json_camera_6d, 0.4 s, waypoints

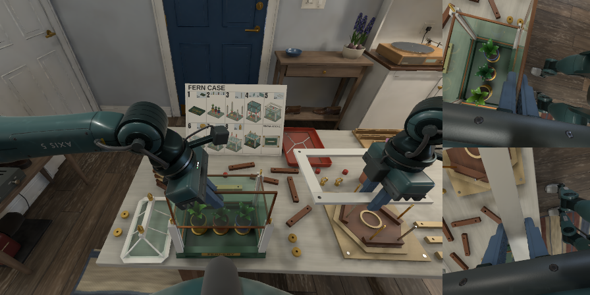R 330 114 454, 0 75 66, 0 66 -75, 26. L -9 107 416, 49 65 59, 0 67 -74, 4. Base. Head 0 42. Camera 635, 0 -74 -67
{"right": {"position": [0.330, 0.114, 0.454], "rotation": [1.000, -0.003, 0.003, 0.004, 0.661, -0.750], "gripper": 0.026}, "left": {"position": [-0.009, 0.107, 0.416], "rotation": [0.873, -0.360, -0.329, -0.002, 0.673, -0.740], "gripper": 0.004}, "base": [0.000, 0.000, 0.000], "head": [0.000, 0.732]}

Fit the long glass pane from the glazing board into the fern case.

{"right": {"position": [0.330, 0.113, 0.453], "rotation": [1.000, -0.003, 0.003, 0.004, 0.669, -0.744], "gripper": 0.018}, "left": {"position": [-0.011, 0.165, 0.466], "rotation": [0.872, -0.361, -0.330, -0.001, 0.673, -0.740], "gripper": 0.002}, "base": [0.000, 0.000, 0.000], "head": [0.001, 0.732]}
